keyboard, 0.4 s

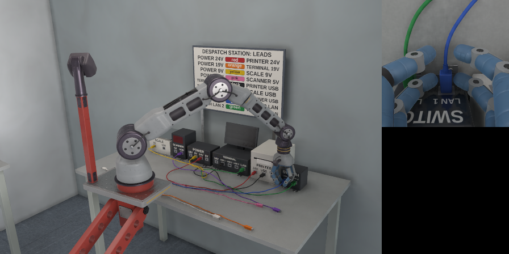R 400 813 1602, 1 100 0, -79 0 62, 19, tips 18 -18 147, 18 17 147, -18 17 147, -18 -17 147. Base. Camera 1661, -1 31 95, 100 4 0

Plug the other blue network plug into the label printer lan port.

> a1 r9 s2 z10 thumb 1 -5 0 index 0 4 0 middle 0 4 0 ring 0 -3 0
